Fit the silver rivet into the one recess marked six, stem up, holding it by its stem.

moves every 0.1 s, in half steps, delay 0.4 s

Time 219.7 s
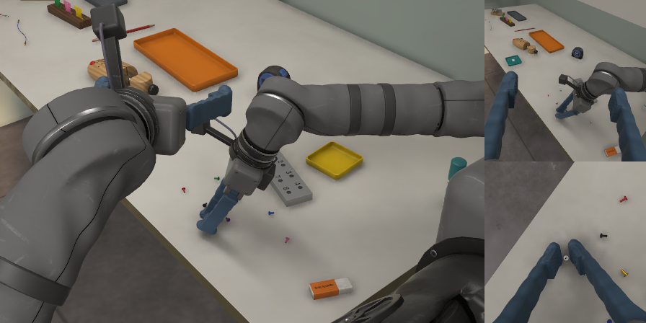C536 R480679450454588507515500599004e594622443 L475592410510536593599505487124e435616289

hold
hold
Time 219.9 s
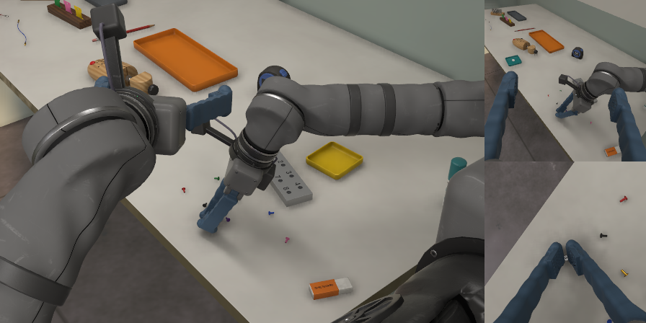C536 R480679450454588507515500599004e594622443 L475592410510536593599505487124e434616289

hold
hold
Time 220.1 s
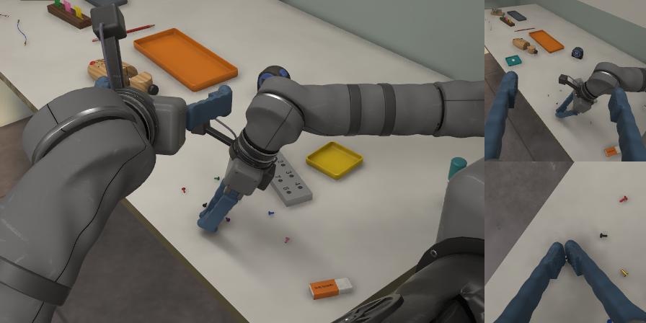C536 R480679450454588507515500599001e594622443 L475592410510536593599505487124e434616289

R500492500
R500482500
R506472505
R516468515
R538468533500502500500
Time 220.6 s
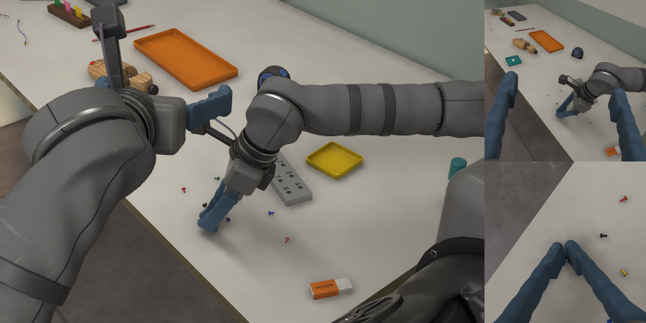C536 R480678450454588507515500599001e594622443 L475592410510536593599505487124e435616289

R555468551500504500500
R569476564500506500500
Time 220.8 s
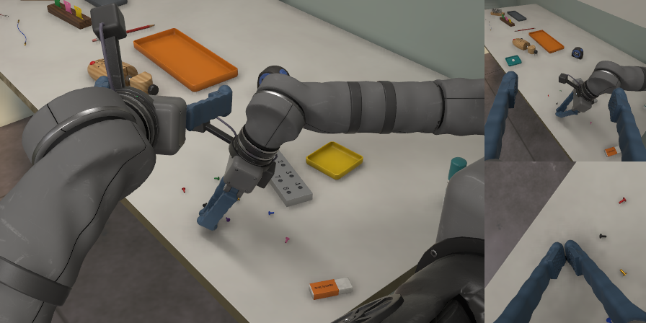C536 R480677450453588507515500599001e594622443 L475592410510536593599505487124e435616289

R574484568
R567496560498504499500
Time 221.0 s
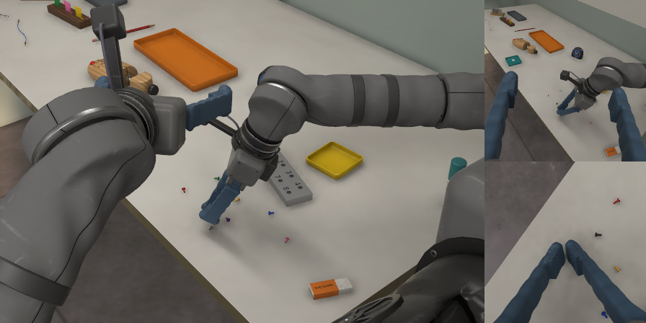C536 R482673452454588508516500599001e596619445 L475592410510536593599505487124e435616289

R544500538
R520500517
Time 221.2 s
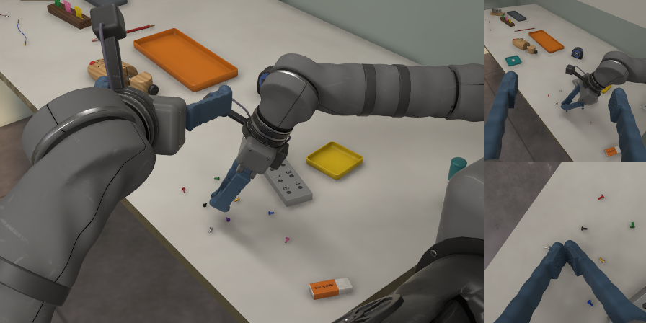C536 R488671458454588509517500598000e602618447 L475592410510536593599505487124e435616289

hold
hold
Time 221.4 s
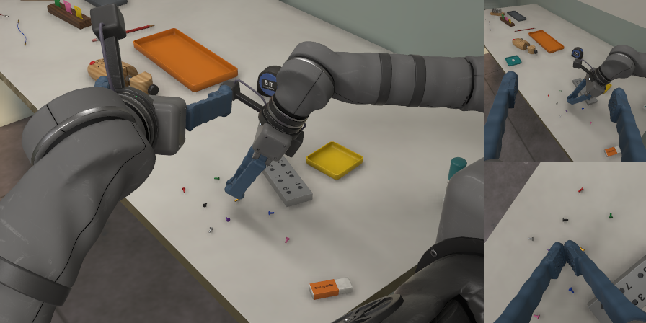C536 R493670462454588509518500598000e605617448 L475592410510536593599505487124e435616289

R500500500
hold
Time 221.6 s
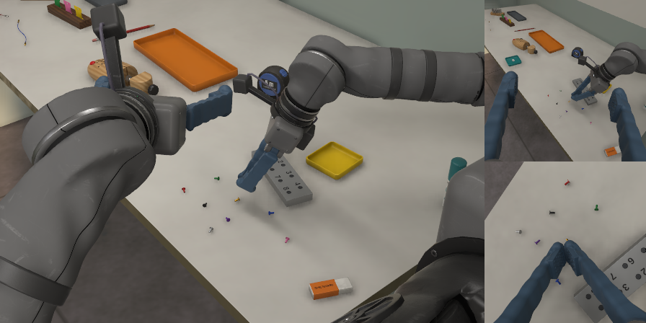C536 R497670465454588509519500598000e610616449 L475592410510536593599505487124e435616289

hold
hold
